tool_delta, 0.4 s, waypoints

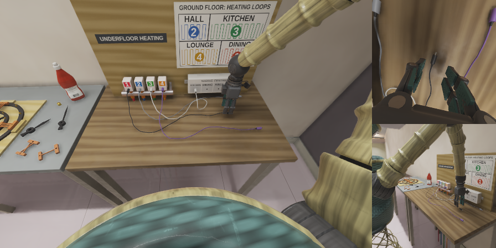R 218 539 579, 0 100 -1, -7 -1 -100, 49. Base. Head -12 49. Camera 594, 0 76 65, 100 0 0

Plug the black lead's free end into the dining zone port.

R503492535500500502479 B500500500 E501500
